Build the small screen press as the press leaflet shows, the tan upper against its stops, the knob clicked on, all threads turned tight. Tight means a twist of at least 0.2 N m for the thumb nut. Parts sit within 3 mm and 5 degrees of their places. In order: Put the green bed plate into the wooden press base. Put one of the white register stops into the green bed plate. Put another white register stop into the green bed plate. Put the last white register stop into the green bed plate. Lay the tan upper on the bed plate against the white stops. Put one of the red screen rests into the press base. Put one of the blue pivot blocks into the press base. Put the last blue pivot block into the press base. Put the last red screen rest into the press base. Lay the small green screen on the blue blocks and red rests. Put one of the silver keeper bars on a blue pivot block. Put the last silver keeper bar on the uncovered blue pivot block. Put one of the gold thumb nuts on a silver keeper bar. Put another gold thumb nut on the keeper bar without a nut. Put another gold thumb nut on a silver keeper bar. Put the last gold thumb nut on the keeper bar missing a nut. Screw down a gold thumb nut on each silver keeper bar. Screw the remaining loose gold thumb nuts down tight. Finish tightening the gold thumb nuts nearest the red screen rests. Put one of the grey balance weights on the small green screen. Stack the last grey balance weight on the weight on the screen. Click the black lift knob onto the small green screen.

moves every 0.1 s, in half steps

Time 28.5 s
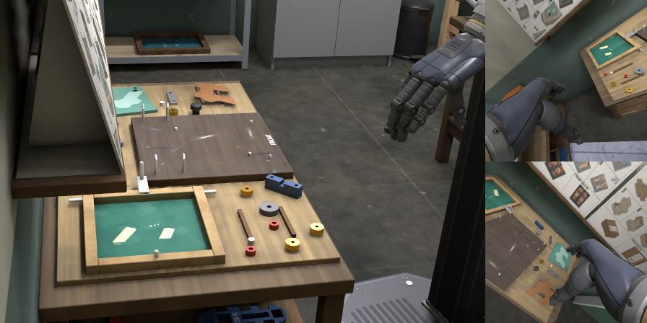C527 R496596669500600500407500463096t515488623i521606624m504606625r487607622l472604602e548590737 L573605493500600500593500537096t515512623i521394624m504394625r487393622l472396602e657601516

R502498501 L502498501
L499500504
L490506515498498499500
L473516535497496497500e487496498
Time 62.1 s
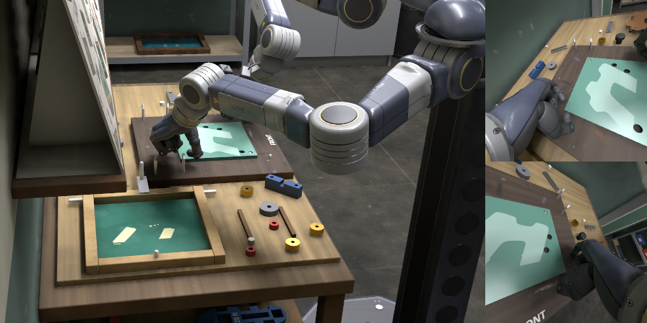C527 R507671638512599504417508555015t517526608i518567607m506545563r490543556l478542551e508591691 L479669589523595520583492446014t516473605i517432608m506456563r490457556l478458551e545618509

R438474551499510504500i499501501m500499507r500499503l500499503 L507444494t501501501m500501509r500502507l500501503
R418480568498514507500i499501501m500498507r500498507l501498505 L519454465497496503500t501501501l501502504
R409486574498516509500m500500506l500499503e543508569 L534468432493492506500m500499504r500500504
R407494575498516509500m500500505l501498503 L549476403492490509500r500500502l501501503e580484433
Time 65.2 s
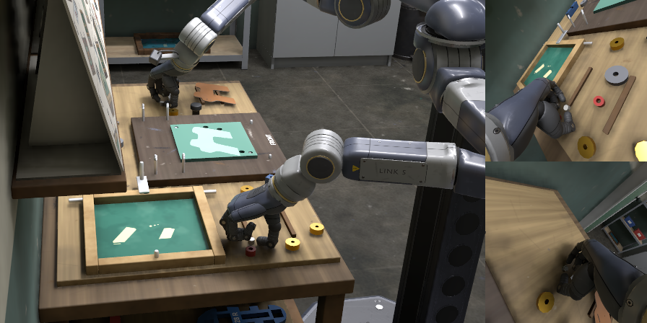C527 R460679673500600500433500575011t517528606i518565607m507543573r490540566l479539559e520598713 L513679520500600500595500468011t517472606i517434607m506456573r490460565l479461559e612624489

Rt500502499i500497499m500500499r500500499l500500499 L502502499t500498499i500503499m500500499r500500499l500500499
Rt500499500i500499500m500500501r500500501l500500501 Lt500501500i500501500m500500501r500500501l501500500
Rt500500501i500501501 Lt500497499i500503499m500500499r500500499l500500499
Rt500503501i500497501 L502498501t500497501i500503501m500500501r500500501l500500501
R502500499t500504501i500496501 Lt500496501i500504501
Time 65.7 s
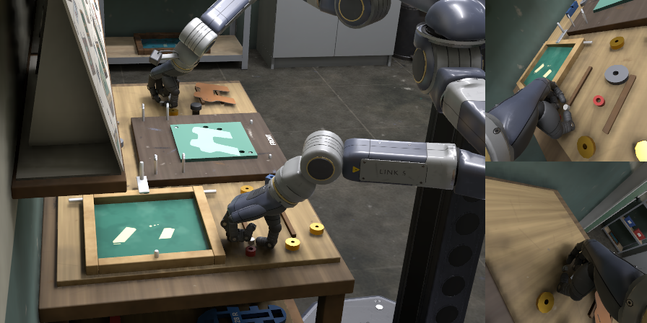C527 R460679673500600500433500575010t517529606i518564608m507543574r490540566l478539560e520598713 L513679520500600500595500468008t517470605i518437607m506457573r490460565l479461559e612624489

Rt500505500i500495500 Li500504501
Ri501495500 Lt500497500i500505500
Rt500503500i501495500 Li501505500
Ri500495500 Lt501497500i501505500
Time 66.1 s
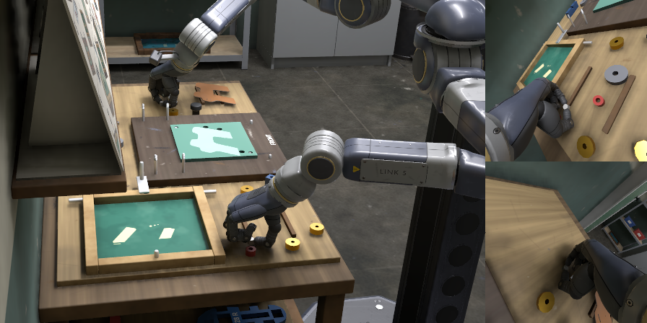C527 R461679673500600500433500575002t517533607i519558608m507543574r490540566l478539560e520598713 L513679520500600500595500468002t517466607i518442608m506457574r490460566l478461560e612624489

Rt500499499i500499499 Lt500501499i500501499r500500499l500500499
Rt501501498i501497498m500500498r500500498l501500498 Lt501498498i501503498m500500498r500500497l501500498
R502496499t501502498m500500497r500500497 L502496499m500500497l501500497
R505478496500496500500t501504498i501496498m500500497r500500497l501501497 L502480499t501496498m500500497r500500497
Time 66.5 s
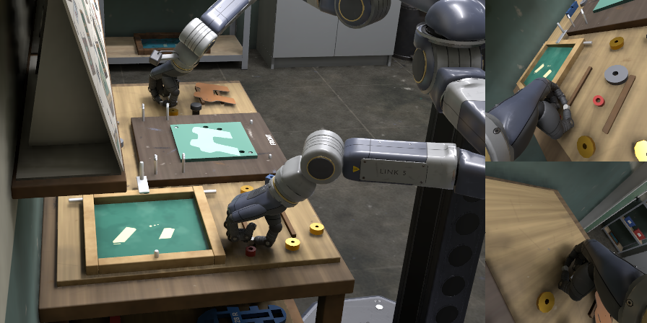C527 R461679673500600500434500575001t518534606i519557608m507543572r490540565l479539558e520598713 L513679520500600500595500468001t518466606i519443608m507456572r490460564l479461558e612624489

R511458488500488500500m500500497r500500497 L501462504i500504498m500500497r500500497l501500497e494476493
R531446462500462500500t500503499i500496498m500500497r500500497l501500497 L501454516500502500500t500497499m500500497r500500497e489468491
R552444435498436501500m500500497r500500497l500500498e533472526 L500454535500504500500m500500497r500500497l500500498e481474491
R565450421500422500500m500500497r500500497l500500498e537490533 L499466569500506500500m500500497r500500497l500499498e464484492
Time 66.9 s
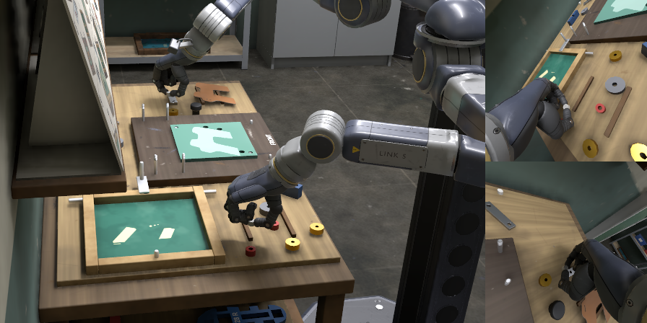C527 R467668665500600500416500553001t518534606i518557608m507543569r490540561l479540555e525592716 L513670524500600500594500467001t518466606i518443608m507456568r490460561l479461555e610619488

R567460414500414500500e533492526 L496476601500510500500e443488491
R566480412499412498500m500500497r500501498l500501498e525494520 L495488618500512500500m500500497r500499498l500499498e426494495
R566498412498412499500e518526518 L494496623500512500500
R566514412498416501500e506538513 L497498626500512500500
